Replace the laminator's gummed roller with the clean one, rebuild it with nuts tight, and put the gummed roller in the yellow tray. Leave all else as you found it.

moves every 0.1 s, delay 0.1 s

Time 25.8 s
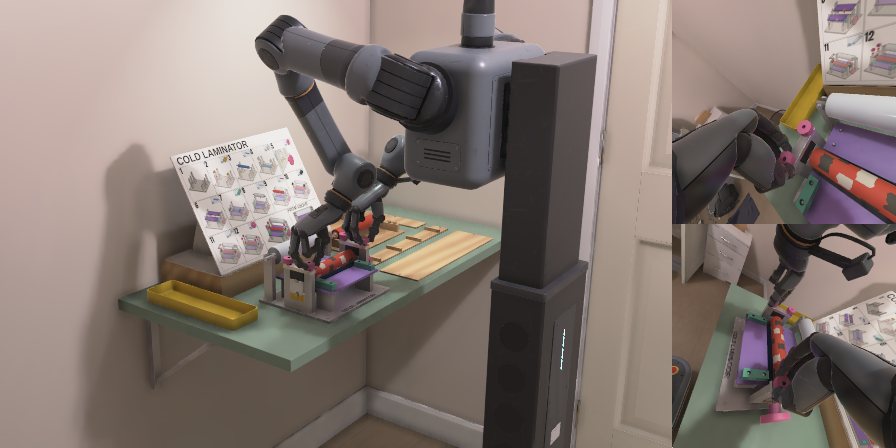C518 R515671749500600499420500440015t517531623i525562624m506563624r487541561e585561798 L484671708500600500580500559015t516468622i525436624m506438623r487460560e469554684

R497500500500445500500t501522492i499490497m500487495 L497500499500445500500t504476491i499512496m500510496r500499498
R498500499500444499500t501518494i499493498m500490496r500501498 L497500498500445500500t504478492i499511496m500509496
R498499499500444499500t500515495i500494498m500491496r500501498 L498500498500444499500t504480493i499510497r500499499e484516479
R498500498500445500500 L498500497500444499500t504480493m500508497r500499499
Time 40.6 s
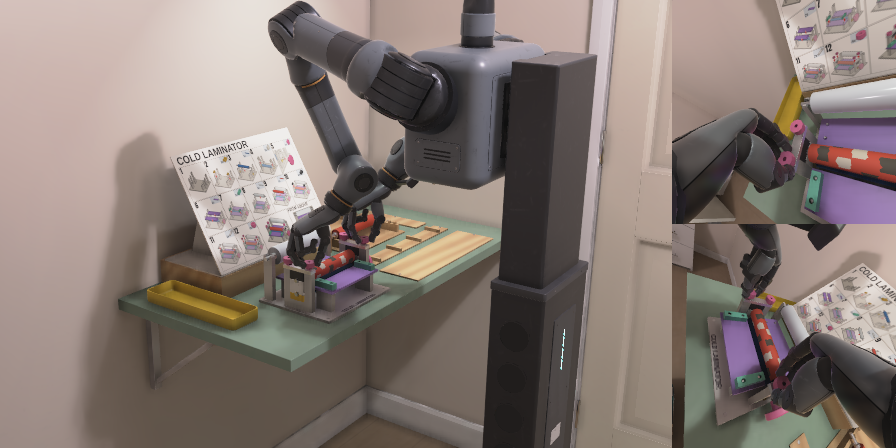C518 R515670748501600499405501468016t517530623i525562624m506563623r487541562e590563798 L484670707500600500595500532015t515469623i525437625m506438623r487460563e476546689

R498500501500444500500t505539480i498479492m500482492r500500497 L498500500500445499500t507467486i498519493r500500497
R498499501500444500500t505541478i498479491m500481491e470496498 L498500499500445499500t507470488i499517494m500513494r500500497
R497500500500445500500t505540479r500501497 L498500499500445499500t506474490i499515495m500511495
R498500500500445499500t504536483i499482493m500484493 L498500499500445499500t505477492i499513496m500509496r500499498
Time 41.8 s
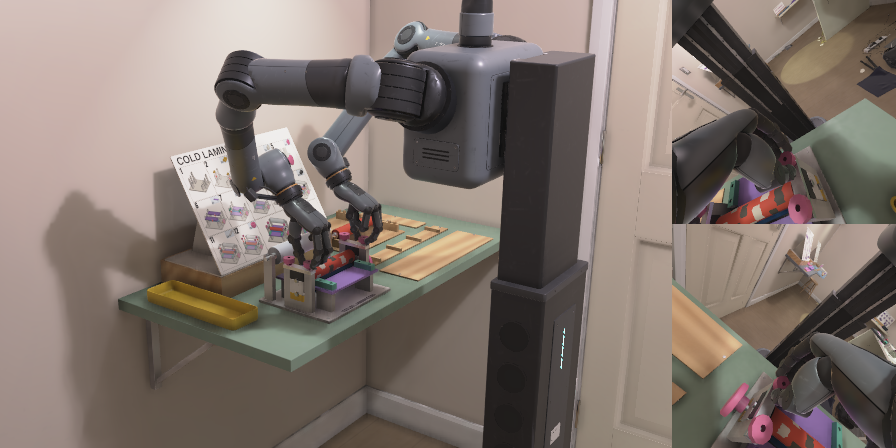C518 R515670749500600499590499457016t517530623i525562624m506563624r486542557e546561785 L483670707501600499409501542016t516470623i525436625m506438624r486457557e455564661

R501500497501444499500t502527489i499487495m500489495e469488471 L502500498501445500500
R501500497501444500500t502528489i499486495m500488495 L502500498500445500500t505475491i499515495
R502500497500444500500t502529488m500488494 L502500498500445499500t505474490
R502500497500444500500t502530488i499485494m500487494 L502500499501445500500
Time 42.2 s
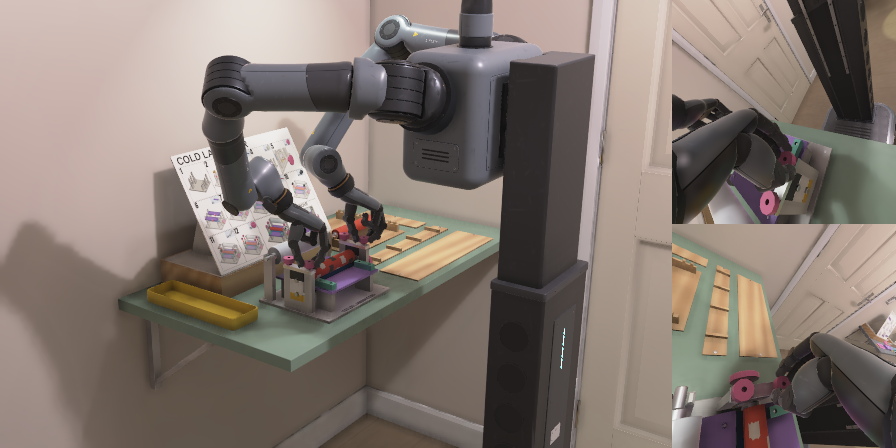C518 R515670749500600499593500537016t517530623i525562624m506563624r486542557e534557774 L483670707501600499408500462016t516470623i525436625m506438624r486457556e451563640

R502500498500445499500m500488494 L503500499501445500500t505475491
R502500498500445499500t502529488e487479475 L503500500501445500500
R503500499500444500500t503528489i499487495m500488495 L503500500500445500500
R503500499500444500500 L502500501500445500500t504477492i499514496m500508497e501504494
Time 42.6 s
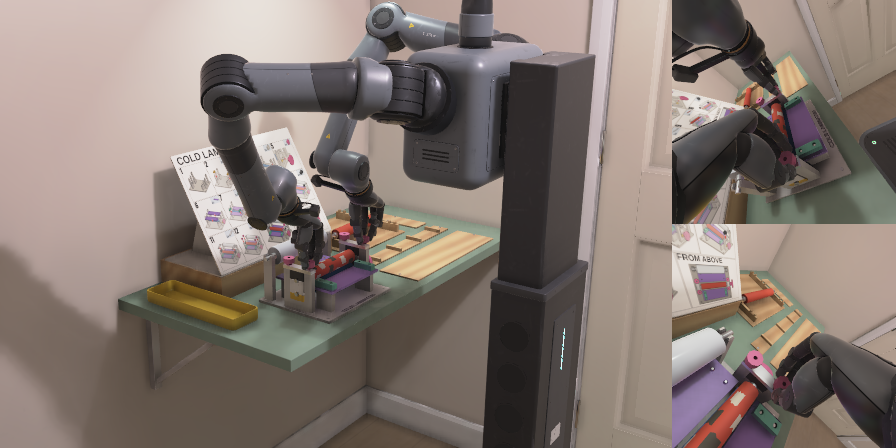C518 R515670749501600499525500597016t517530623i525561624m506563623r486542557e527546761 L483670707501600499475500403016t517470623i525436625m506438624r486457556e452560626

R502500500501445500500 L501500501500445501500
R501500500501448500500 L501500500500448501500t504477492i499513496m500507497
R501500500500468499500 L500500500500468501500t503479493i499513496m500506497
R501500500500488499500 Lt503481494i499512496m500506498
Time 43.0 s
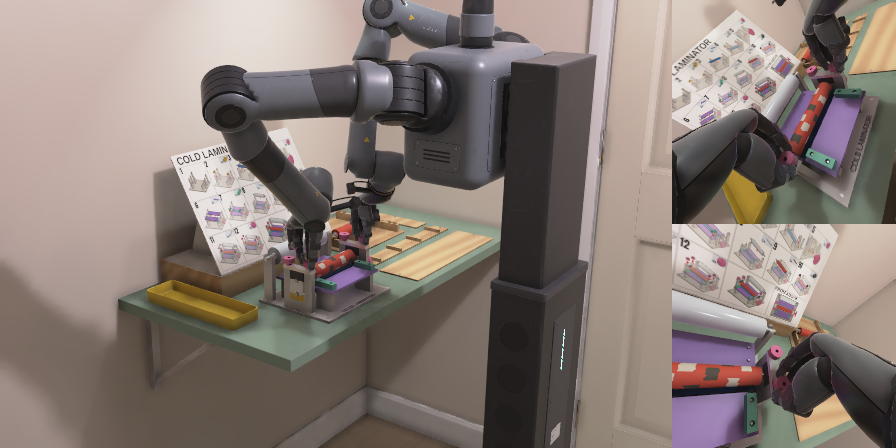C518 R515670749501600500459500591016t517530623i525562624m506563623r486542557e525540754 L483670707502600500542499409016t517470623i525436625m506438624r486457556e452567625

Rt503527490m500489495 Lt503482494m500506498
L500500500500500501500t503484495i499510496m500504498
Lt503482495i499511497m500505498
Lt503483495i499511497
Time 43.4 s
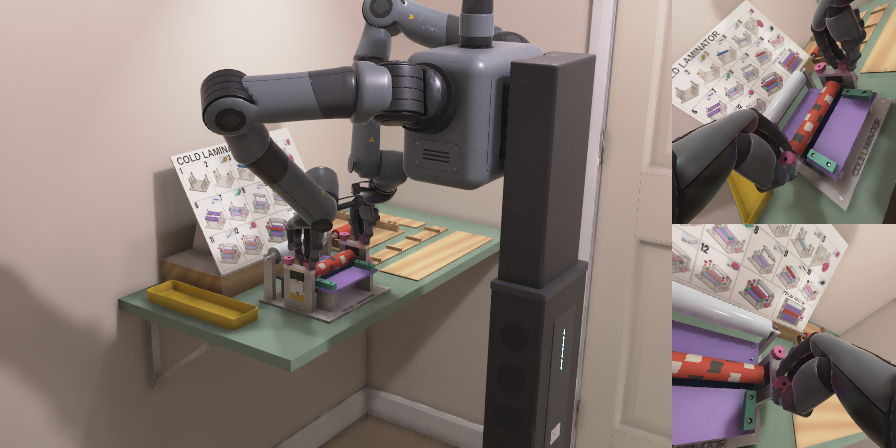C518 R515670749501600500457500590016t517530623i525562624m506563623r486542557e525540753 L483670707501600500543499410017t517470623i525436625m506438624r486457556e452568626

Rt502520493i499490497m500491496 Lt502488497i499508498m500503499
R501499501500501500500t500507498i500497499m500497499 L500500501500501500500t501496499i500503499m500501500
R501499501500502500500t500499500i500501500m500501500 L500499501500502500500t500501500i500499500m500499500
R501498501500504500500t500499500i500501500m500501500 L500498500500504500500
R501497500500509500500t500499500i500502500m500502500 L500498500500509500500t500501500i500498500m500498500
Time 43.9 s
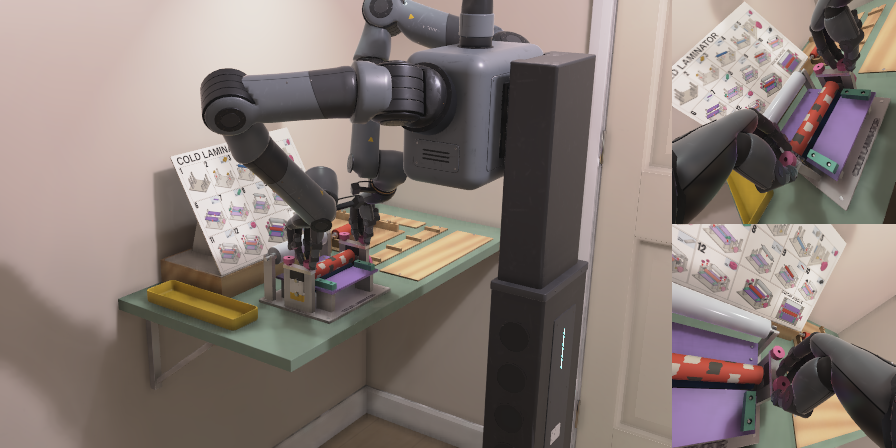C518 R515670749501600500459500591020t517528623i525563624m506564624r486542557e525540753 L483670707501600499541499409020t517472624i525435625m506437624r486457556e452567625

R500497500500527500500t500499500i500502500m500502500 L500498500500527500500t500502500i500498500m500497500e502493485
R499498501500545500500t500495500i501506500m500505500r500499502 L500498500500545500500t500505500i501495500m500494500r500501502
R499500501500553500500t500494500i501506500r500499505 L499499500501553500500t500505499m500494500r500501505
R500501501500555500500t500496500m500504500r500499505 L499499501501555499500t500503500r500501505
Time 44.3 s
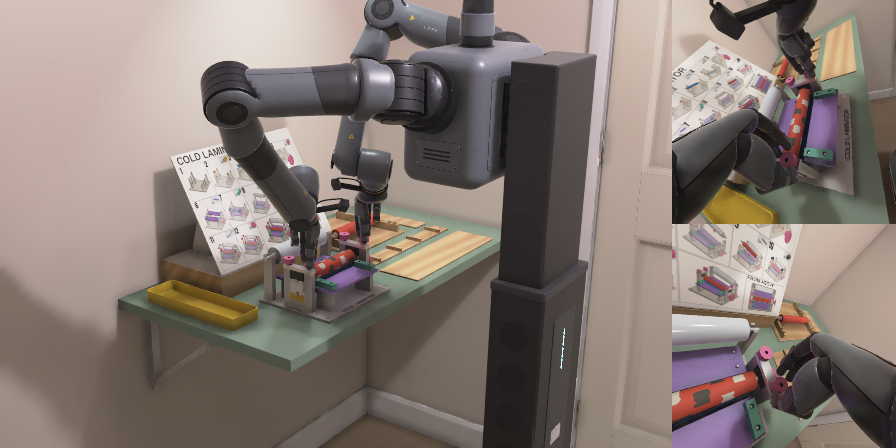C518 R515669749501600500506500600027t517524623i525568624m506568624r487542558e526542757 L483669707500600500495500400027t517475624i526431625m506432624r487458558e453564622

R500501502499555500500t500499500r500499506 L500499502500555499500r500501506
R501500502499554500500r500499505 L501500501499555500500r500501505e497496535
R502500501499554500500r500499504 L502500501499555500500r500501504
R502500500500554500500 L501500500499555500500
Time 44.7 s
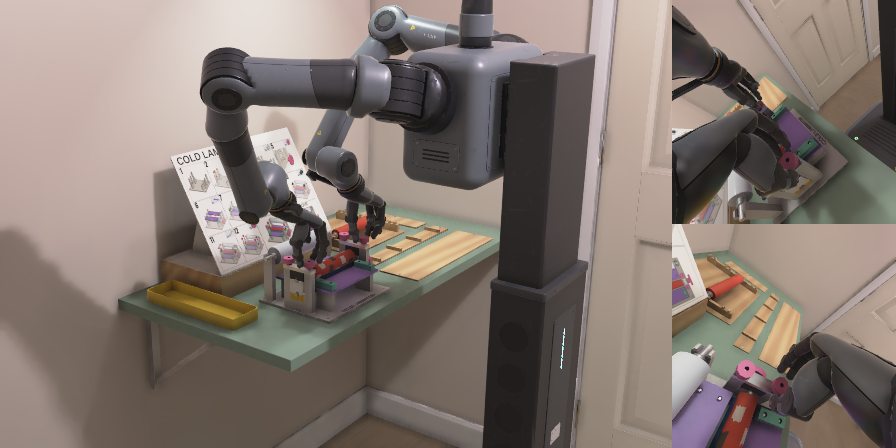C518 R515669749501600500583499555032t517522623i526571624m506571624r487540566e532553770 L483669708500600501417501444032t517477624i526429625m506429624r487460565e452559635

R501500500500554500500 L501499500499555499500r500500501
R501501501500555500500e522511524 L501499500499555500500
R502501501500555501500 L502500501499555500500
R502500500500554501500 L502500501499555500500
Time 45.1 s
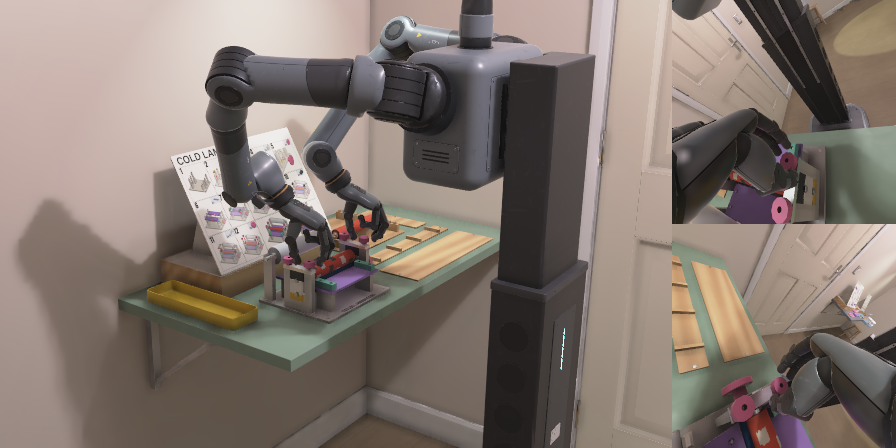C518 R515669749501600500597499476032t517522623i526571624m506571624r487540566e541559780 L483669707501600501403501523032t517477624i526429625m506429624r487460566e454561655

R502500500499554501500 L502499501499555500500e517497548
R502500500499554501500 L502499500499555501500
R502500499500555501500 L502500499500555501500
R502500498500555500500 L502500499500555501500
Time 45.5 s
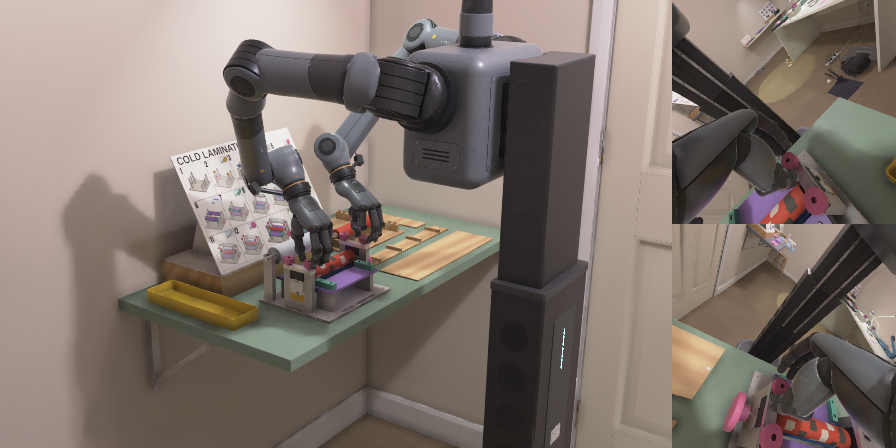C518 R515669749501600499558499418032t517522623i526571624m506571624r487540566e552560788 L484669708501600500442500581032t517477624i526429625m506429624r487460566e459560669

R501500498499554501500 L501500499500555501500
R500500498500554501500e545495513 L501500499499555500500
R500500498500554501500 L501500499499555501500e523482525
R500500498500554501500 L501500499500555501500
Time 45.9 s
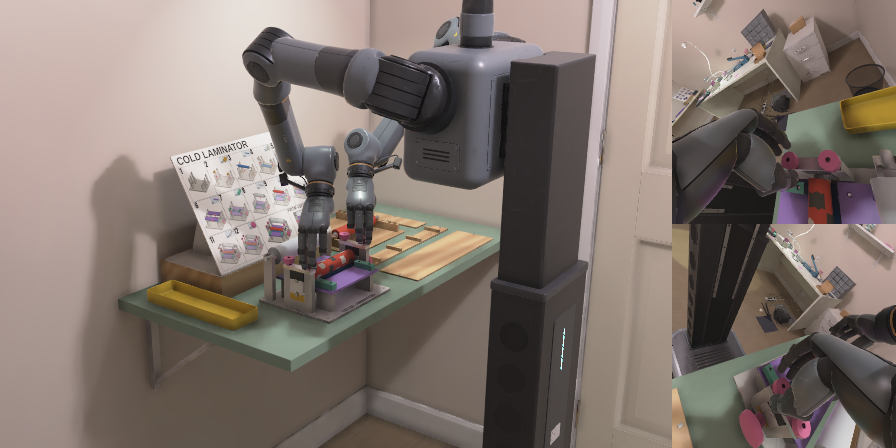C518 R515669748501600499470500405032t517522623i526571624m506571624r487540566e575559797 L484669707501600500530500596032t517477624i526429625m506429624r487460566e469553684

R500500498500555501500 L501499499500555500500
R499499498500555501500 L500499499500554500500
R499499498500555501500 L500500499500555500500
R499499498501554501500 L500500499500555500500e523478512
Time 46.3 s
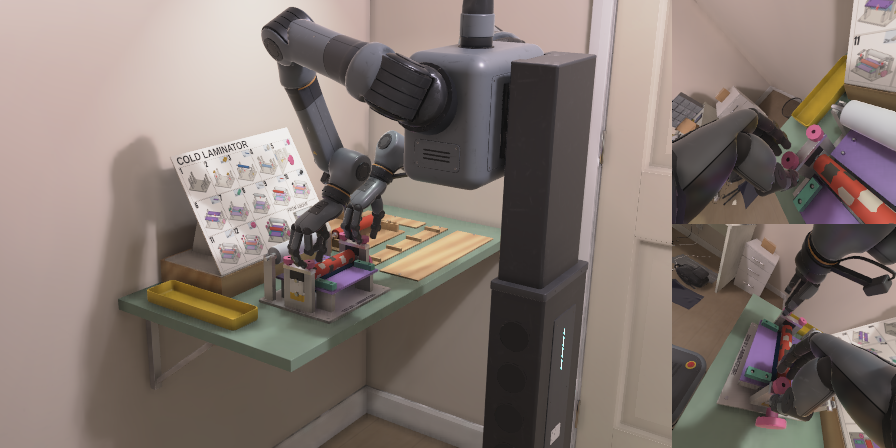C518 R515669748501600498410501457032t517522623i526571624m506571624r487540566e588561798 L484669707501600499590499543032t517477624i526429625m506429624r487460566e477544690

R499499499501554501500 L500500500500554501500e519481509
R499499501501551501500 L501500501501550501500
R500499500501532501500e491515500 L501500501501531500500
L500500500500511500500
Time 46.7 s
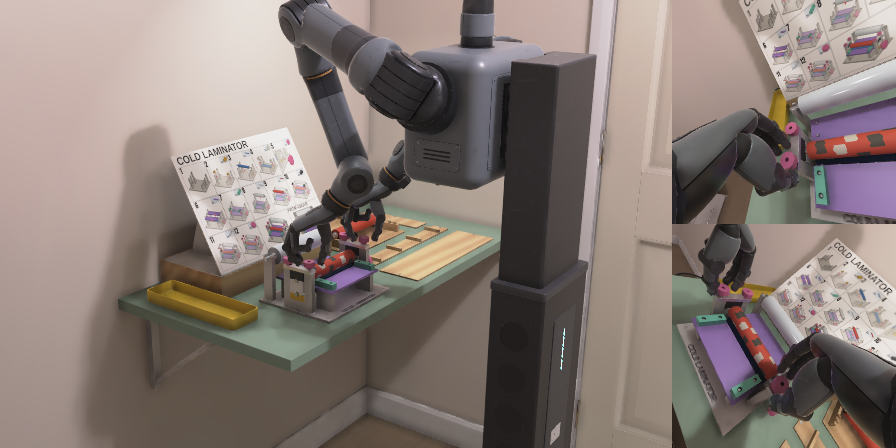C518 R515669749501600498403501524032t517522623i526571624m506571624r487540566e588568798 L484669707501600500597499477032t517477624i526429625m506429624r487460566e484538693

R499499499501501500500
L500500500
hold
Rt500502500i500499500m500499500 Lt500497500i500505499m500502500
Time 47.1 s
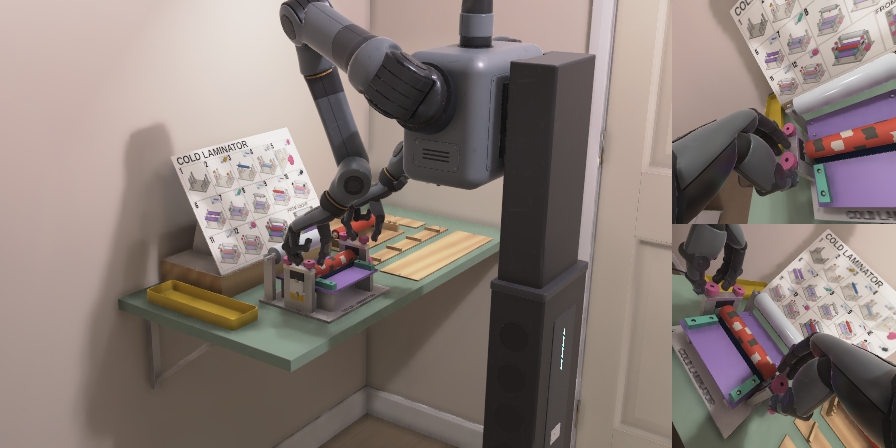C518 R515669749501600499403501525032t517522623i526571624m506571624r487540566e587568798 L484669707500600499597500475032t517477624i526429625m506429624r487460566e484538693

R499501499t500508500i499493500m500493500 L500501500500499500500t500495500i499507499m500504500e493503496
R499503500t500505499i500499500m500499500 L499503500t500495500e488506494
Rt502522494i499490498m500491497r500500498 L499503500t500496500i500504500m500504500e489506494
R499501500t500498500i500497500m500497500r500500501 L500502500t500496500i500499500m500504500e491505495
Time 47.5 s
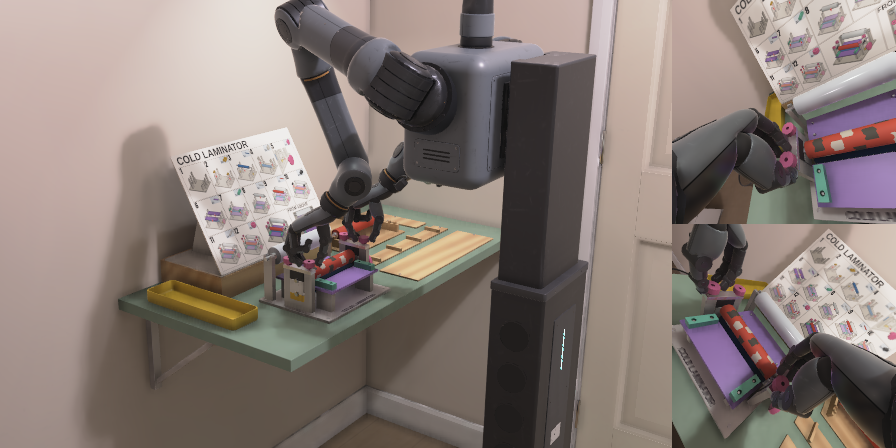C518 R515670749501600499403501525023t517528623i525567624m506567624r487540566e587569798 L483669707500600499597500476022t517473624i525435624m506433624r487460566e481539691

Rt500496501m500498501r500500501 Lt500501500m500504500
Rt502513497i500495499m500496499r500501500 Lt501491498i500505499m500503499
R499501500500499500500t504536485i499484494m500486493r500500497 L499501501500499500500t503471489i499516495m500512494r500500498
Rt508550470i498476489m500478488 Lt505462482i498520493m500516492r500500497
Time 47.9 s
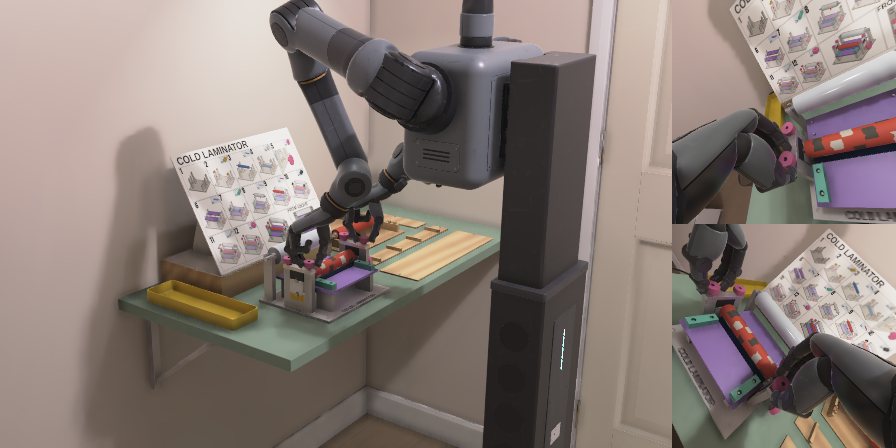C518 R515670748501600499403501524018t517529623i525563624m506563623r487540566e587569798 L483670707500600499597499476018t517471623i525436624m506437624r487460566e479540690

Rr500500497 Lt505465483r500500497
R499500501500499500500t508548470i498474488m500476487r500500497 L499500500500499500500t506467485m500514494r500500497
R499500502500498500500t507546472i498475489m500476488r500500497 L499500501500498500500r500500497
R499500502500494500500t506543476i498477490m500478489r500500497 L499500501500494499500t507466484m500515493r500500497
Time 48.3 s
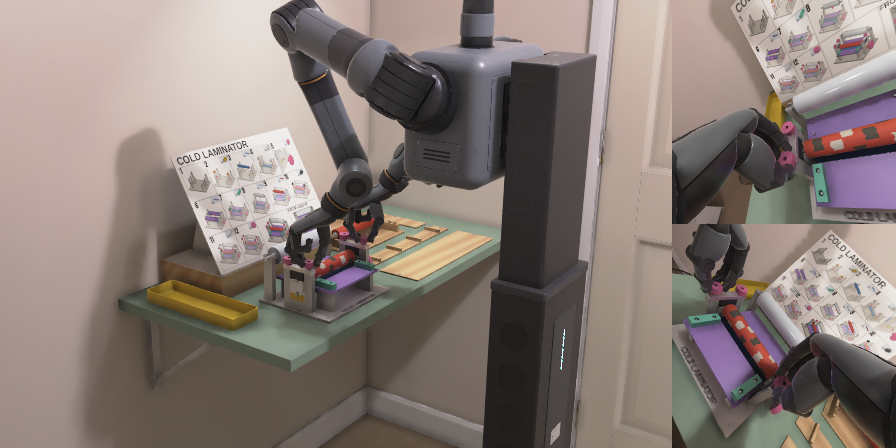C518 R515670748501600499403501522015t517531622i525562624m506563623r487540561e587569798 L484670707500600499598500478015t515469623i525436624m506437623r487460562e479541690

R499500503500477500500t505539480i498481492m500482491r500500497 L499500502500477499500r500500497
R499500503500459500500t505533485i499484494m500485493 L498500502500459500500t507468486i499518494m500513494
R498500503500450501500t505529488i499487496m500487495r500501498 L498500502500450500500t506471488i499516495m500512495r500499497
R498500502500448500500t504526490i499488496 L497500501500448500500t506473489i499515495m500511495
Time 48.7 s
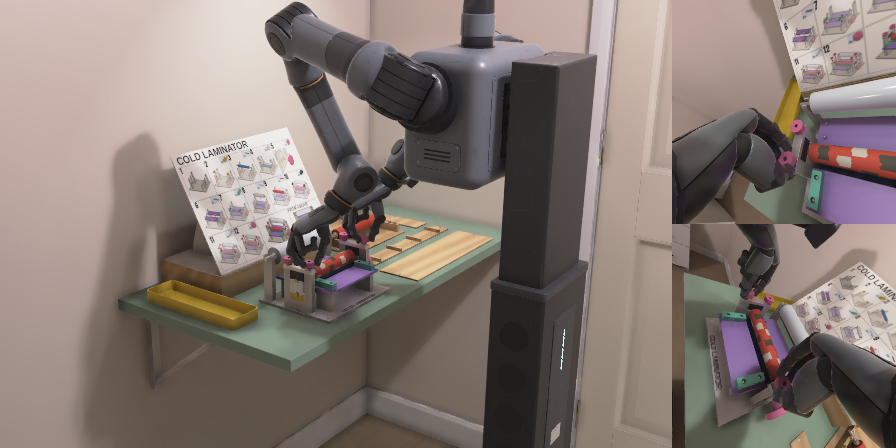C518 R515670748500600499404500472016t517531623i525562624m506563623r487541558e590563798 L484670707500600500596500529016t516469623i525436624m506437623r487459558e475546688

R498500502500448500500t503524491i499489496m500489496r500501499 L497500501500448499500t505475490i499514495m500510496
R497500501500449500500t502522492i499489496m500490496r500501499e475495499 L497500500500449499500t505477491i499513495m500509496r500499499
R497500500500448500500t502523492r500501499 L497500499500449499500t505478492i499512496m500508497
R498500500500448500500t502527490i499488496m500489495r500501499 L498500499500448500500r500499499
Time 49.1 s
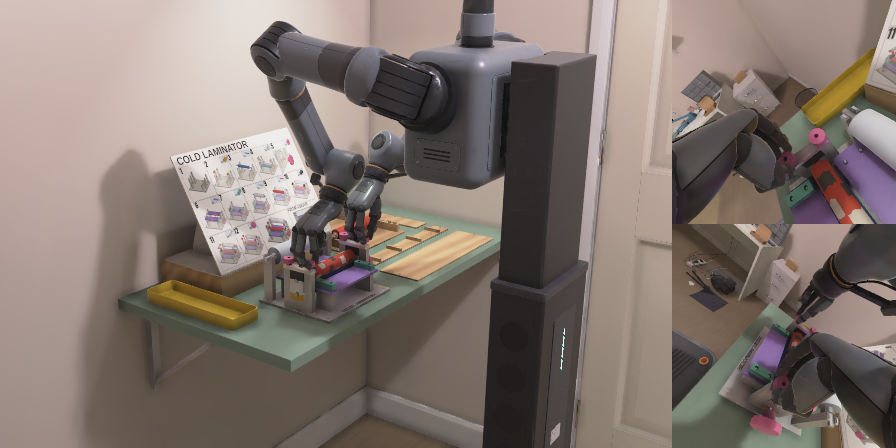C518 R515670749500600499451499413016t517530623i525562624m506563623r487542557e580560797 L484670708501600500549500587016t516469623i525436624m506438623r487458557e468555683

R498500500500448499500t503529489i499487496m500488495 L498500499500448500500t505475490i499514495m500509496r500499500
R498500499501448499500t503531487i499486495m500487494 L498500498500448499500t505473490i499515495m500510496
R498500498501449500500t503531487m500486494 L498500497500448499500t505472489i499516495m500511495e483512475
R498500498500449500500m500487494 L499500497500449500500t505471488i499516494
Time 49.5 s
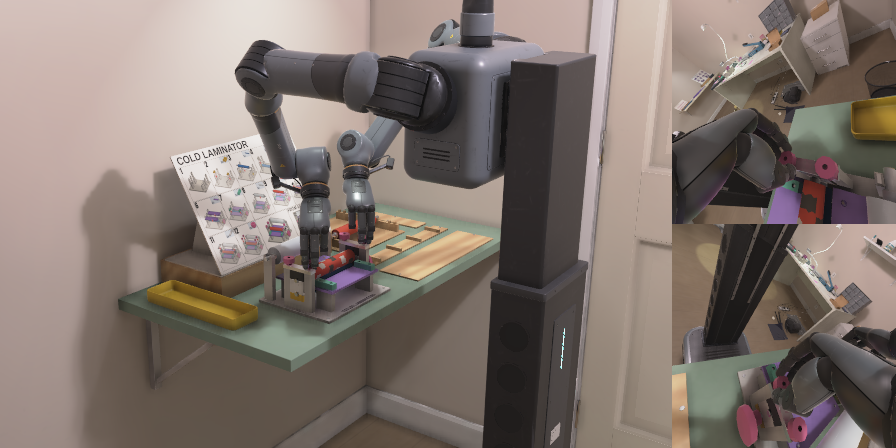C518 R515670749500600499525499403016t517530623i525562624m506563623r486543556e563561793 L483670708501600500474501597016t517470623i525436624m506438623r486457557e461562675

R499499497500448499500t503530488 L499500497500449500500
R499499497501448499500 L499500497500448500500t505472489
R499500497501448500500 L500500497501448500500
R500500496500448500500t503529489i499487496m500488495 L501500496501448500500
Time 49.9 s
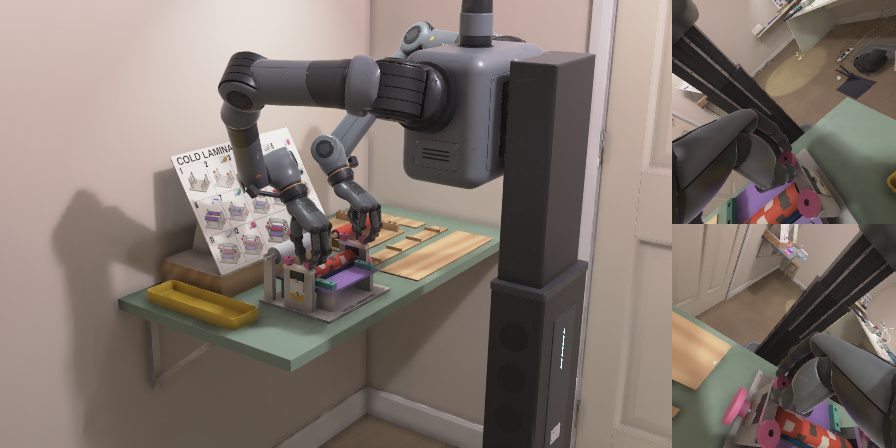C518 R515670749500600499580499440016t517530623i525562624m506563623r486543556e550562787 L483670708500600499420501560016t516469623i525436624m506438623r486457557e456565664

R500499496500448499500 L501499497500448499500e489498456
R501499496501447499500 L501499497500448499500
R502500497501448500500t502527489i499487495e475485474 L502499497501448500500
R502500497500448500500t502525490i499488495m500489495 L502499497501448500500
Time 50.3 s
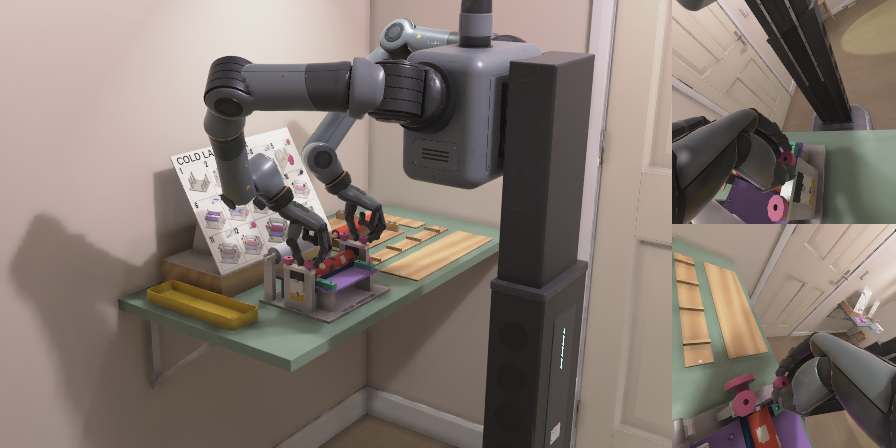C518 R515670749500600499599500513016t517530623i525562624m506563624r486543556e538559777 L483669708501600499401500487016t516469623i525436624m506438623r486457557e452564646

R502499497500448499500t502524491i499489496m500490496 L502499498500448499500
R502499498500449499500 L502500499500449499500t505471488
R502500499500449500500t502527490i499487496m500488495 L502500500500449500500
R502500499501451500500 L502499500501452500500
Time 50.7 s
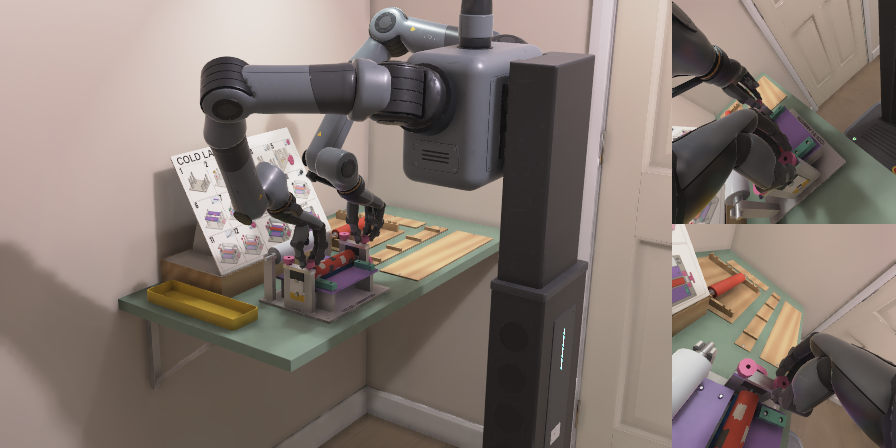C518 R515670749501600499562500578016t517531623i525562624m506563624r486543556e531552768 L483670707501600499438500421016t517469623i525436624m506438623r486457557e452563629

R502499500501470500500 L501498500501470500500
R501498500500489499500t503525490i499488495 L501498500500488500500
R501498501500498499500t502524491i499489496 L501498501
Rt502523492m500489495 Lt504473489i499516495m500509496
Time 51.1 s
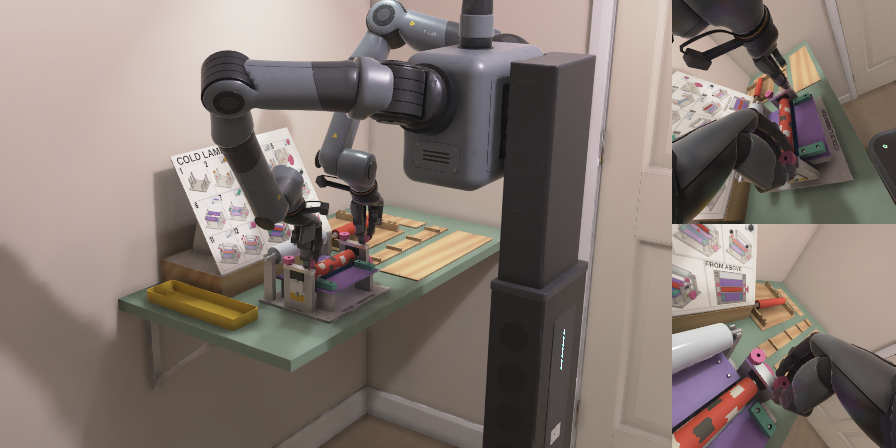C518 R515669749501600500530500595016t516531623i525562624m506564624r486543556e528547763 L483669707501600499471500404016t517469623i525436624m506438623r486457557e452559626

R501499500t503524491m500488494 Lt503479493i499513496m500506498
L500499499
Ri499489496 Lt503480493
Rt504527489i499488495m500486494 Li499513496
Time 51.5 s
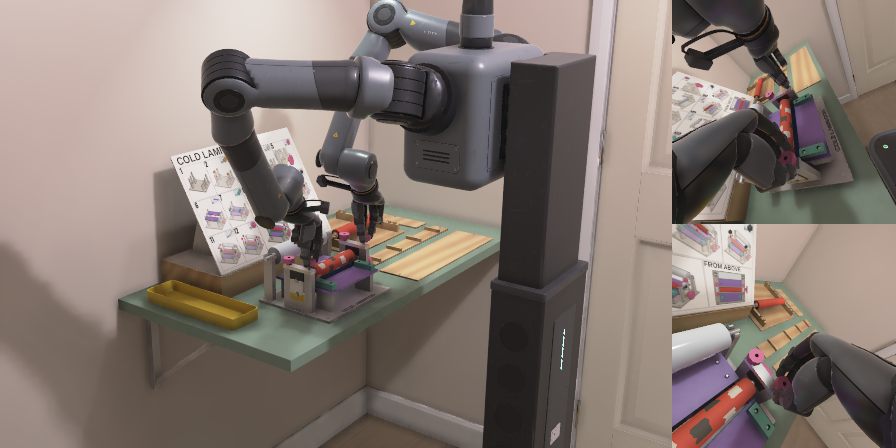C518 R515669749501600500530500595016t516531623i525562624m506564624r486543556e528547763 L483668707501600500470500404016t517469623i525435624m506438624r486457557e452559626

Rt504528489i499487496
Rt505529488i499487495
Rt505530487i499486495m500485493
R500500501t505529488 Lt503479492i499514495m500508496
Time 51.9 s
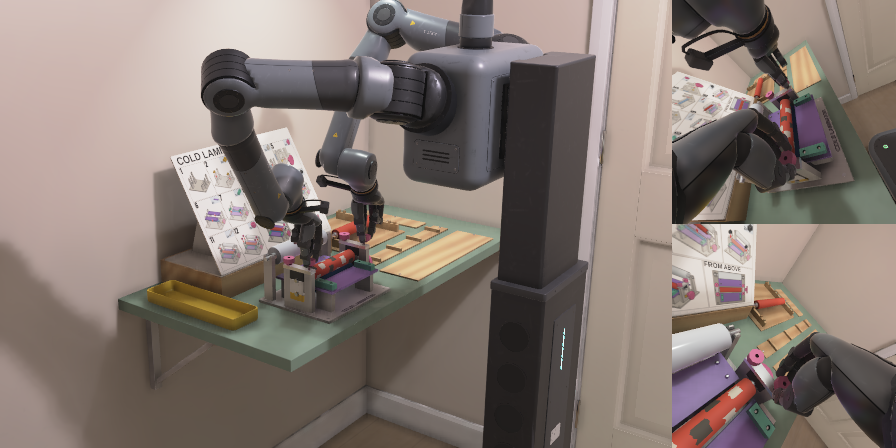C518 R515669749501600500530500595016t516531623i525562624m506564624r486543556e528547763 L483668707501600500470500404016t517469623i525435625m506438624r486457557e452559626

hold
hold
Rt505528489i499487496m500485494 Lt503476491i499515495
Lt503474491i499516495m500509497
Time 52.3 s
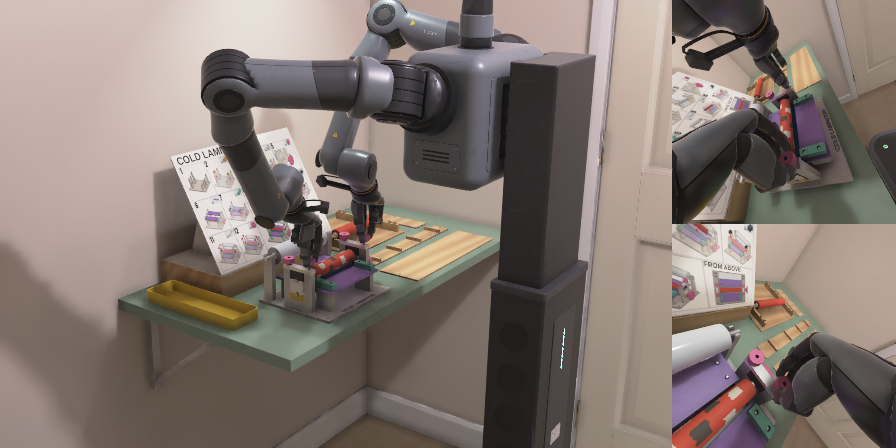C518 R515669750501600500530500595016t516531623i525562624m506564624r486543556e529547763 L483669707501600500470500404016t517469623i525436624m506438623r486457557e452559626

R500498499t504527489m500486494 L501498500t503474490m500509496
R500494500t504525490i499488495 L501494500
R502491501500503500500t504524491i499488496m500487495 L500490498500502500500t503477491m500509496
R505492502500508500500t503523492i499489496m500488495 L500488496500506500500t503478492i499515495m500508497
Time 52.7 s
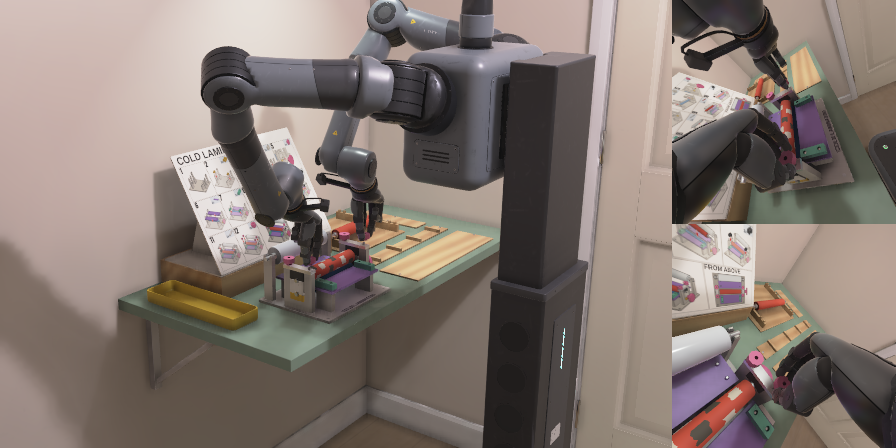C518 R515667750501600500532500595016t517531623i525562624m506564624r486543556e529545764 L483666707501600500469500405016t517469623i525435625m506438623r486457557e453557625

R510496504500519500500t503523491 L499492491500512500500t503479493m500507497
R516502508500532500500e509507516 L497499485500520500500t503480493i499514495
R521507511500541500500e516516526 L496507480500526500500t503479492
R523511512500545500500t504524491i499488496m500487494e525524535 L497513478500528500500t503476491i499516494m500509496e500512494
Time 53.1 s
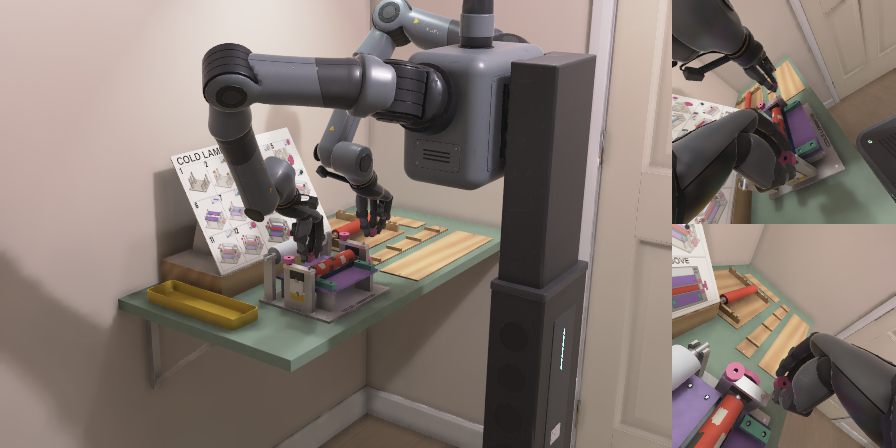C518 R520666752501600500562499578016t517531623i525562624m506564624r486543556e532546768 L483665702501600500449500414016t517469623i525436624m506438623r486457557e454556621

R524514512499547500500t504525491e532529538 L497517477500529500500t504472489i499517494m500511496e499511500
R525516513499548500500e537528536 L498519477500530500500t505469487i498519493m500512495
R525517513500547500500e539524531 L498521477499530500500
R524518512500547500500e538520525 L497522477499530500500
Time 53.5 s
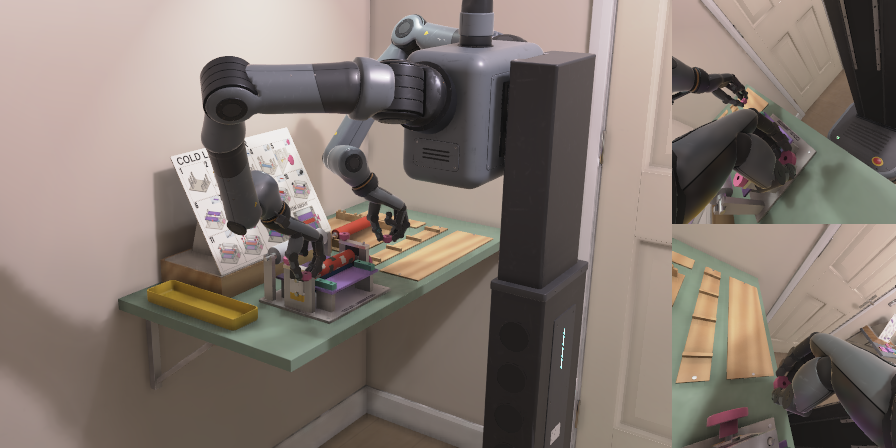C518 R530673757501600499598499518016t517531623i525562624m506564624r486543556e545557783 L481672692500600501417501444015t517469623i525436624m506438624r486457557e453561620

R523520511500547500500e543521524 L497524477499529500500t504471488i499518493m500511495
R523521512500547501500e551523521 L497525477500529500500t504472488m500510495
R525525512500546501500 L498528477500529500500t504474490i499517494
R525528512499547501500 L497529478499529500500m500509496
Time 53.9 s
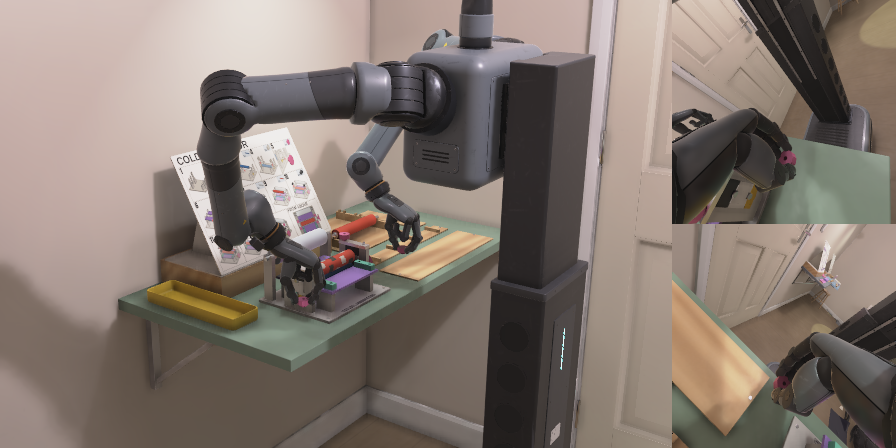C518 R540682762501600500586499449016t517531623i525562624m506564624r486543556e563567794 L480683682501600501401501486015t517469623i525436624m506438623r486457557e452568626

R521529510499540500500 L498529481499525500500e501522514
R514527508500527500500 L498524486500517500500i499516494e502520508
R507522503500514501500 L499519492500510501500e502515506
R502515500500505501500 L499514497t503478492i499515495m500507497e501510506
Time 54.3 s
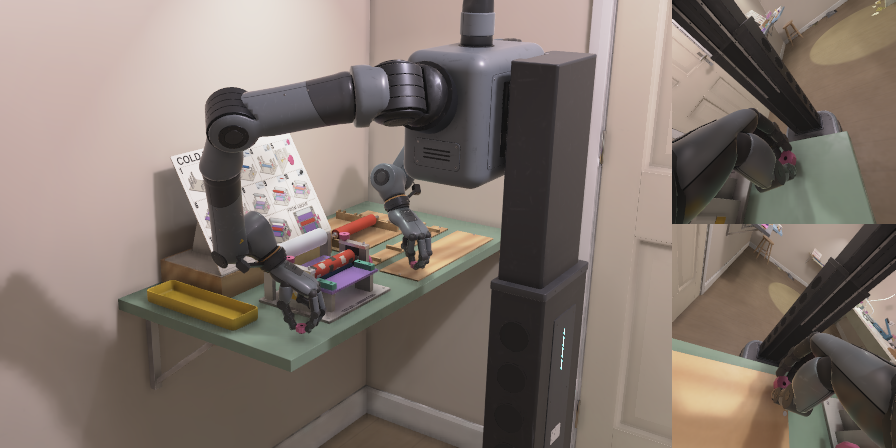C518 R548695766501600499548498413016t517531623i525562624m506564624r486543556e580576797 L480695675501600500402501519016t517469623i525436624m506438623r486457557e452578632

R499509499500501501500 L500508500t503484494i499512496m500504498
hold
Rt503526490 Lt503482494m500505498
L500500500t503477492i499515495m500508497
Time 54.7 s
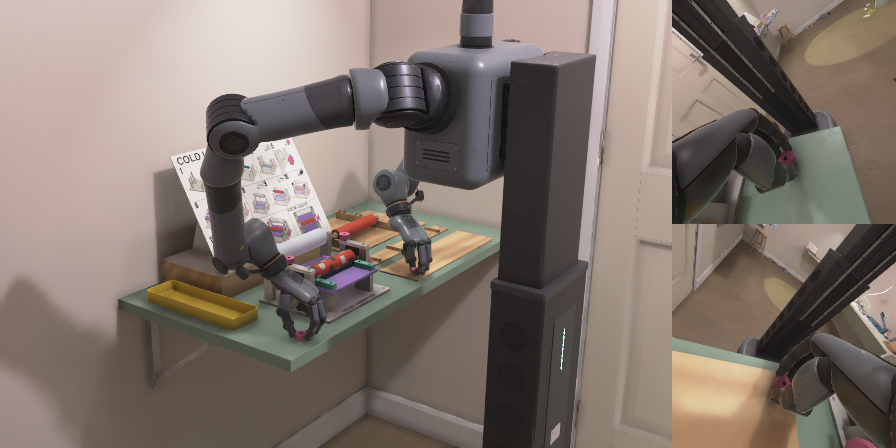C518 R548696766500600499547499412016t517531623i525562624m506563623r486543556e580578797 L480697674501600500402500520016t517470623i525436624m506438623r486457557e453579633

Lt504473490i499517494m500510496
Rt501514496i500493498m500493498 Lt502486496i499509497m500505498
R500502500500499500500t501500500i500499500m500499500 L500500500500499500500t500501500i500500501m500499500
Rt500499500i500501500m500501500 Lt500501500i500499500
Rt500499500i500502500m500502500 Lt500502500i500498500m500498500
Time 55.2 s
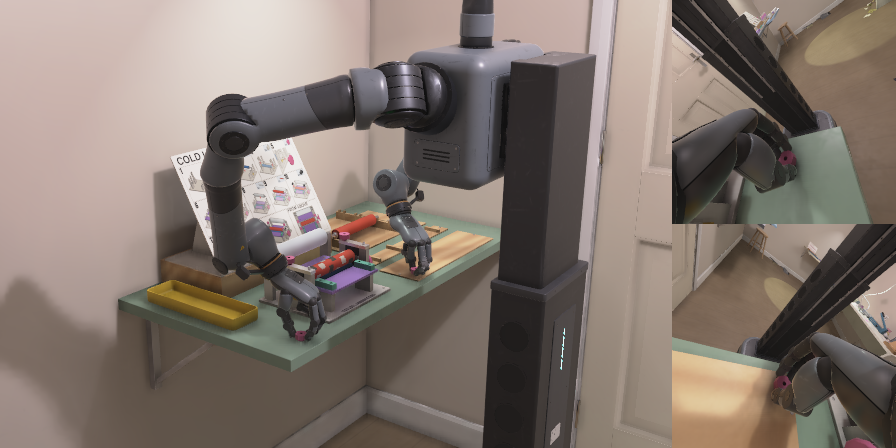C518 R548696766500600499548499412018t517529623i525563624m506564624r486543556e580578797 L480697674501600500402501519019t517471623i525435625m506437623r486457557e453579633

Rt500499500i500502500m500502500 Lt500502500i500498499m500498500
R500500500500499500500t500498500i500503500m500502500 Lt500502500i500497500m500497500
R500496500t500493500i501506500m500507500r500499504 L500496500t500505500i500495500m500494500r500501504
R500490500500500500500t500492500r500498506 L500490500i500496500m500495501r500501505
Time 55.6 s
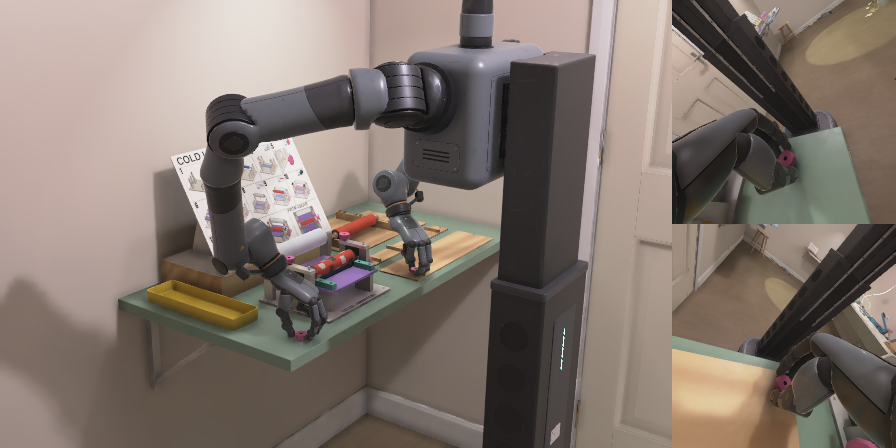C518 R548697766500600499548499412022t517528623i525565624m506567624r486543556e580578797 L480697674501600500402501519023t517473623i525432624m506435623r486457557e453579633

R499486500500502500500t500495500m500503500r500498507 L499485501500503500500m500496501r500501505
R498485499500504500500t500499500i500502500r500499505 L500483503500506500500r500501505
R492483498500512500500r500500504 L499479508500517500500r500501504
R484478497500524500500 L498474515500533500500r500501504
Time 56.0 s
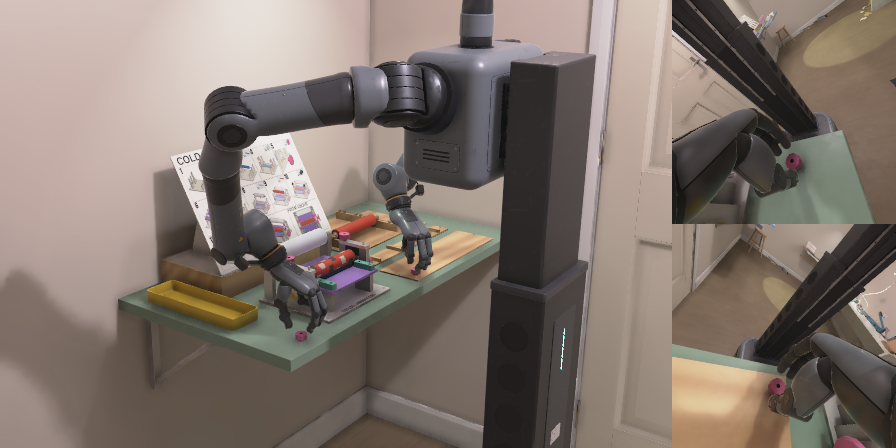C518 R547692766500600499545499411034t517521623i526571624m506572624r487540564e582574797 L479692675501600500403500523031t517477623i526429624m506429624r487459563e452575633

R478476497500533500500 L497473521499545500500
R476476496500537500500r500500501 L497475524499550500500
R475478495499538501500m500500501 L496478524499552500500e509482551
R474478495500538501500 L496480524500553500500e513480549
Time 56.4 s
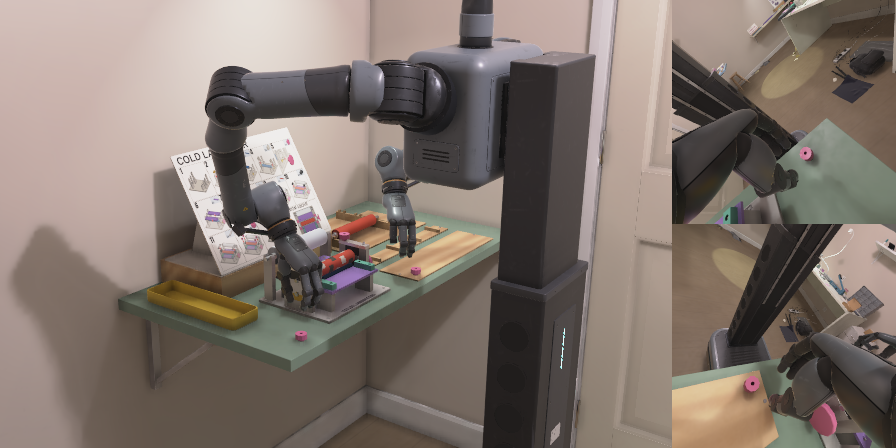C518 R539682764501600499503499400033t517522623i526572624m506571624r487540566e590569798 L478681683501600501433500574032t517477623i526428624m506429624r487460567e452568649

R475479495500538500500 L496482524500553500500
R474480495500538501500 L496483524500553501500
R474482495500538501500 L496484524500553501500
R475483495500538501500 L496485524500553501500
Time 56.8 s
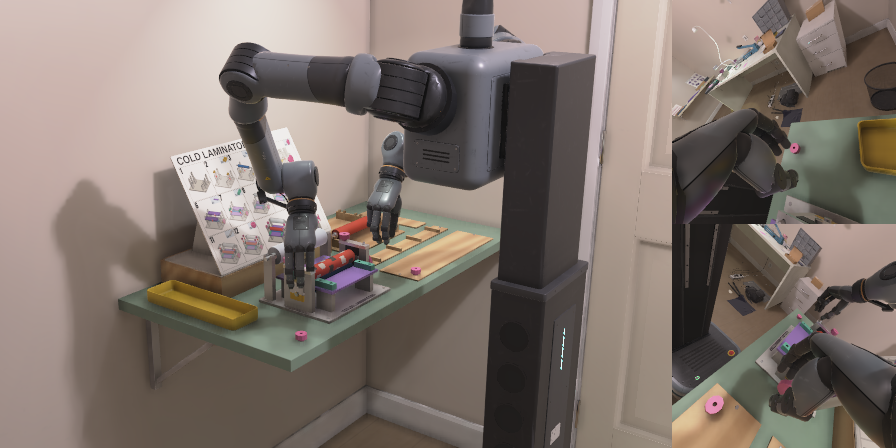C518 R526672762501600499442500418033t517522623i526572624m506572625r487540567e599563797 L476672694501600501515499599032t517477623i526428624m506429624r487460567e459557670

R475484494500538501500 L496486523500553501500
R474485494500538501500 L496487523500552501500
R473485494500538501500e472477500 L496488523500552500500e516473514
R472487495500538501500e471484500 L496489523500552500500
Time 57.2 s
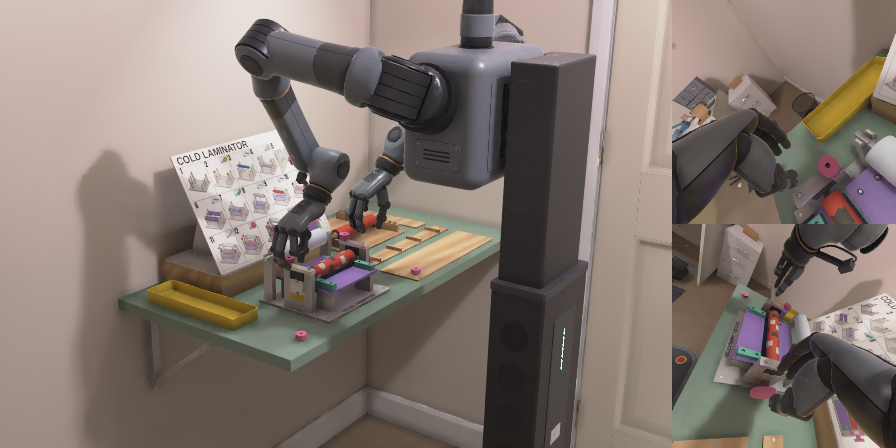C518 R517666760501600499410500456033t517522623i526572624m506572625r487540567e596557797 L474667703501600500575499566032t517477623i526428624m506429624r487460567e464550676

R475492496501536500500e478501501 L496492523500550500500
R479498496501534499500e485516503 L497495521500546501500
R485503496501527499500e487524502 L498498516501536501500
R491507497501516500500e489520501 L499502510501522500500
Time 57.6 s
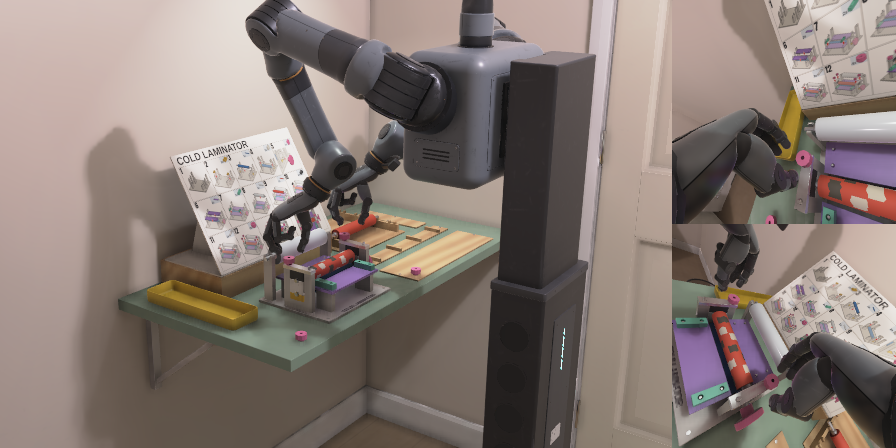C518 R506662758501600498400501510033t517522623i526572624m506572625r487540567e586556797 L472663713501600499600499497032t517477623i526428624m506429624r487460567e469539679

R495507498501507501500e493514500 L499504505500511500500
R498504499e499509500
Re500502500
R501501500500500500500
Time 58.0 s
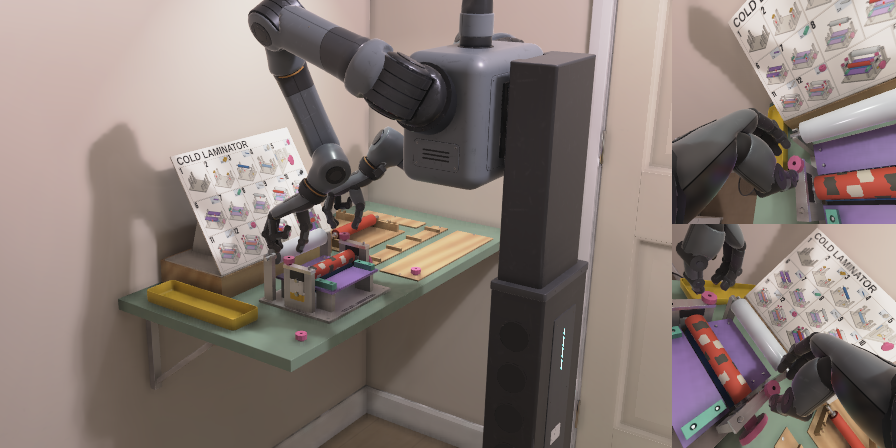C518 R503665758501600499403501525033t517522623i526572624m506572625r487540567e583562798 L472664716501600499597499475032t517477623i526428624m506429624r487460567e470538679

hold
hold
hold
R500505500 L500506500
